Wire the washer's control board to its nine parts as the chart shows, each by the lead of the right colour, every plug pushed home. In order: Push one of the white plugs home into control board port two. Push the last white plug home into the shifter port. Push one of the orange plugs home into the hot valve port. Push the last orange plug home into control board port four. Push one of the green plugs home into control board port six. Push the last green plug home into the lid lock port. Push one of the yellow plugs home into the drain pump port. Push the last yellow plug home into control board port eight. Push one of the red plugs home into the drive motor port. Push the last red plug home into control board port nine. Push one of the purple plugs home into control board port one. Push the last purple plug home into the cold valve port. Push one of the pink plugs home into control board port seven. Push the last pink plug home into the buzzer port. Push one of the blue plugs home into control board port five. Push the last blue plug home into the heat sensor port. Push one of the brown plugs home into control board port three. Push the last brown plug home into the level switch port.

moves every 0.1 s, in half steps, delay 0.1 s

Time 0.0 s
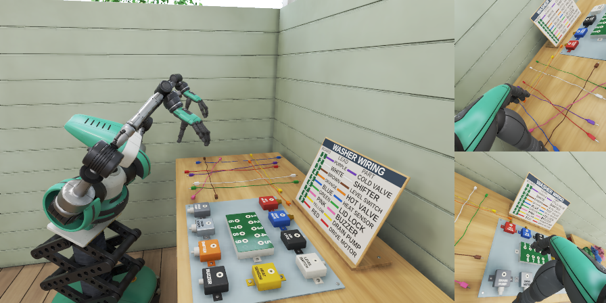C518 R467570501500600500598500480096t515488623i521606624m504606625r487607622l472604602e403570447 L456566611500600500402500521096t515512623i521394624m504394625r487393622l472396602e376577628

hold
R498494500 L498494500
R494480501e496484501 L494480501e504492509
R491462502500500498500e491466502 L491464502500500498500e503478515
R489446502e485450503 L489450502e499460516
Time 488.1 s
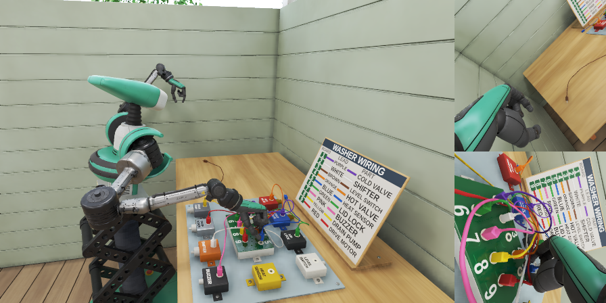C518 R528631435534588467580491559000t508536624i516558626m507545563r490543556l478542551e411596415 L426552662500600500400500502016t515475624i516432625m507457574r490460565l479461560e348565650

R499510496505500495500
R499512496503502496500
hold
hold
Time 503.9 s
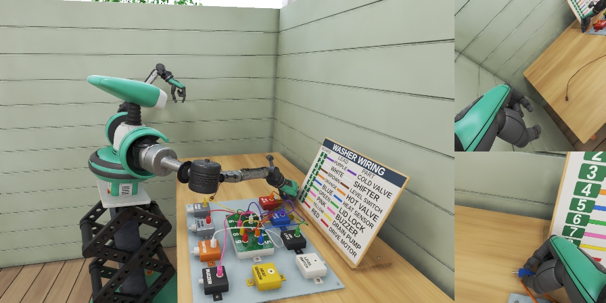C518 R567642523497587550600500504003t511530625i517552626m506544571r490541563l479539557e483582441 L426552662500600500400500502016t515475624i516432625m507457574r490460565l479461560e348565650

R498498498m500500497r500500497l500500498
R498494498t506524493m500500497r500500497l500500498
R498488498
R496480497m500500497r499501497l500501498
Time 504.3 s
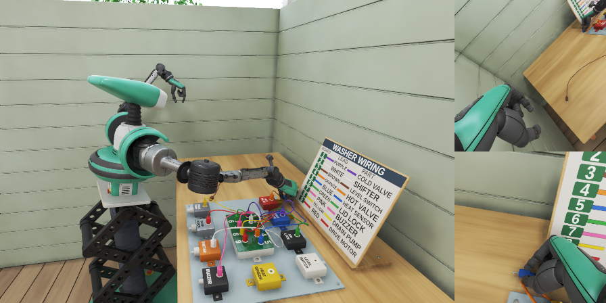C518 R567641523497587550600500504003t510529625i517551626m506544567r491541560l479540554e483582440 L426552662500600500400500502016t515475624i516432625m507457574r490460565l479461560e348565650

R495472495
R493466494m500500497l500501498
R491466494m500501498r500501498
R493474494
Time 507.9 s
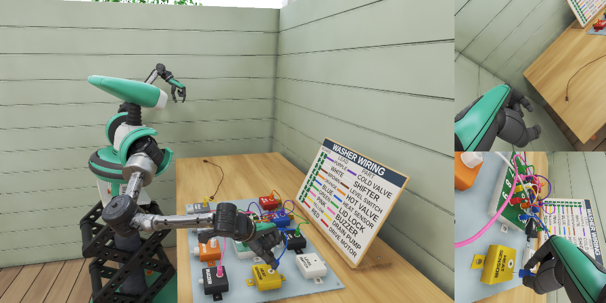C518 R533627400554582482533499595004t510529625i517551625m506545563r490542556l478541551e427602416 L426552662500600500400500502016t515475624i516432625m507457574r490460565l479461560e348565650

hold
hold
hold
R501498506t507523493i503483493r500501499
R503498513t507522494i503484494
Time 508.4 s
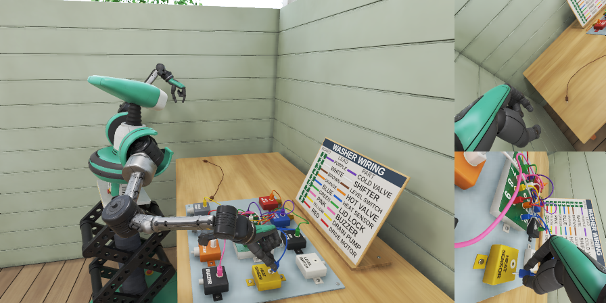C518 R533627401554582482533500594004t510529625i517551626m506545563r490542556l478541551e427603416 L426552662500600500400500502016t515475624i516432625m507457574r490460565l479461560e348565650

R503498517t507521494i503485494
R503498515t507520495i502486495
R503498513t506519495
R502500511
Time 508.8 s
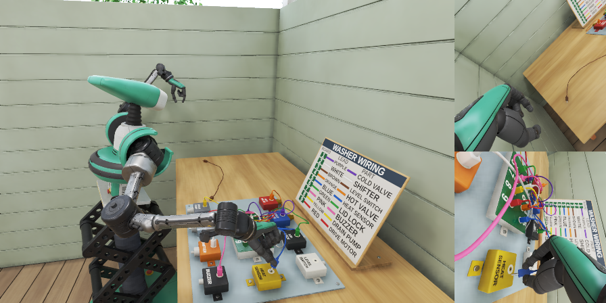C518 R534627404554582482533500594003t510531625i519552626m506545563r490543556l478541551e426603416 L426552662500600500400500502016t515475624i516432625m507457574r490460565l479461560e348565650

R501500506t507517496
Ri500486495
R500498502t507517496
hold
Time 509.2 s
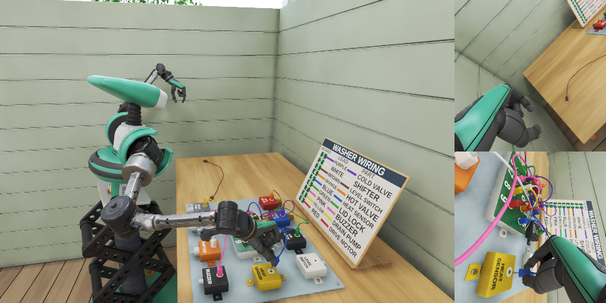C518 R534627405554582482533500594004t511529626i516552626m506545563r490543556l478541551e426603416 L426552662500600500400500502016t515475624i516432625m507457574r490460565l479461560e348565650

Ri502487495
hold
hold
R501502494507504497500
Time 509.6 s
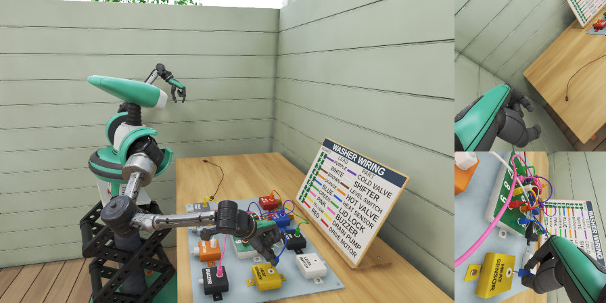C518 R534627405554582482533500594004t512528626i517551625m506545563r490543556l478541551e426603416 L426552662500600500400500502016t515475624i516432625m507457574r490460565l479461560e348565650

R502504490516508493500
R500504488520512492500
R500504488520512494500
R502504492513508497500
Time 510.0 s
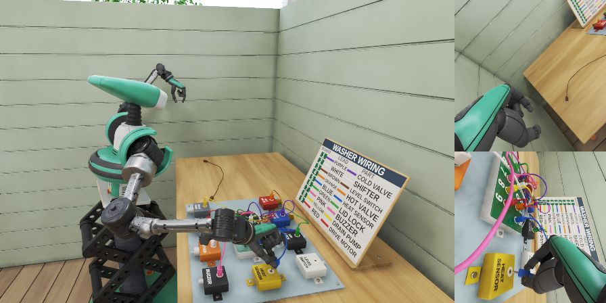C518 R534627403556582487539487591004t512528626i517551625m506545563r490543556l478541551e425606417 L426552662500600500400500502016t515475624i516432625m507457574r490460565l479461560e348565650

R502506498t504519495i502489496
R504506501
R506506501
R508508500
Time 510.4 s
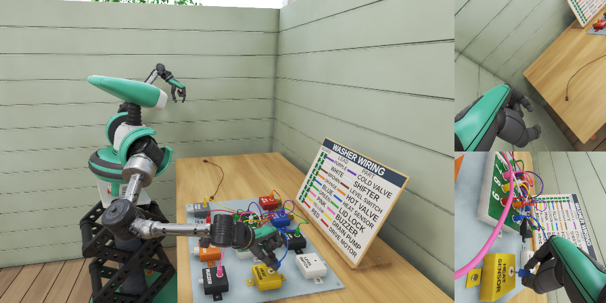C518 R535628403557581489540485590004t511528626i517551625m506545563r490543556l478541551e426606417 L426552662500600500400500502016t515475624i516432625m507457574r490460565l479461560e348565650

R508510500
R506510499
R502510500500500500500
R496508499
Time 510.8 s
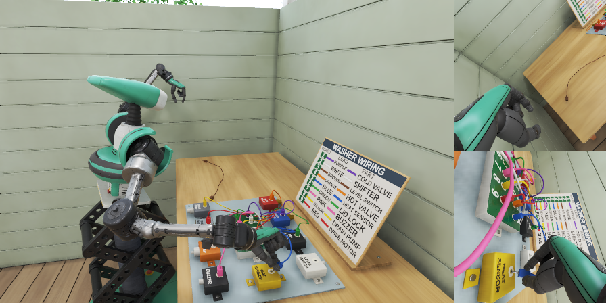C518 R536629403557581489540485590004t510529626i517551625m506545563r490543556l478541551e427606417 L426552662500600500400500502016t515475624i516432625m507457574r490460565l479461560e348565650

R490506500
R487504502
R487504502
R490500500
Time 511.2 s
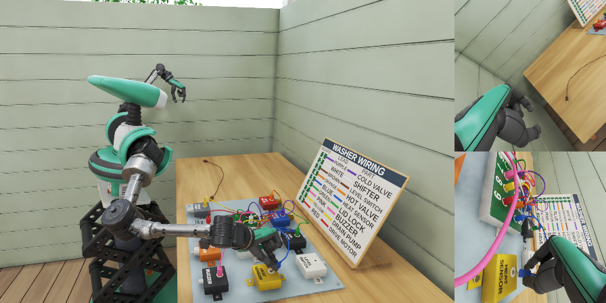C518 R534629404557581488540485590004t509529626i517551625m506545563r490543556l478541551e425607418 L426552662500600500400500502016t515475624i516432625m507457574r490460565l479461560e348565650

R489502502
R489502502
R489502502
Rt509518496
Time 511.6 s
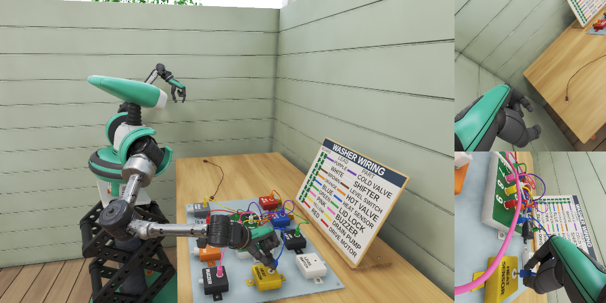C518 R532629404557581489540485590003t509529625i517551625m506545563r490543556l478541551e423607418 L426552662500600500400500502016t515475624i516432625m507457574r490460565l479461560e348565650

hold
hold
R496502499
R494502499502500498500
